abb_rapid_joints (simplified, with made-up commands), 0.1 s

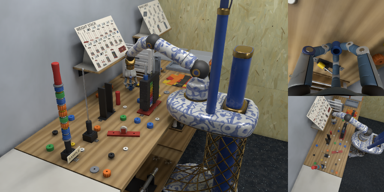R joints 6 65 -23 67 26 53 -32, 621 -183 41, 0 0 -100, 100 0 0, 22, tips 0 -18 146, 17 10 146, -16 9 146. Torso joints 586. Base. Camera -309 1477 955, 39 -79 -46, -90 -44 0
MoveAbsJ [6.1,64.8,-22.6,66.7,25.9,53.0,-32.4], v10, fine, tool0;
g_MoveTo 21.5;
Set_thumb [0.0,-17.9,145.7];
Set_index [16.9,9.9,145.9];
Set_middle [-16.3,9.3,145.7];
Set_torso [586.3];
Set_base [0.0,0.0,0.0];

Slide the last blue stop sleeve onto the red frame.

MoveAbsJ [4.4,59.9,-25.0,70.5,26.7,55.0,-33.6], v200, fine, tool0;
g_MoveTo 7.0;
Set_thumb [0.0,-8.7,141.3];
Set_index [3.9,2.4,139.2];
Set_middle [-3.6,2.1,139.1];
Set_base [0.0,-0.1,0.0];
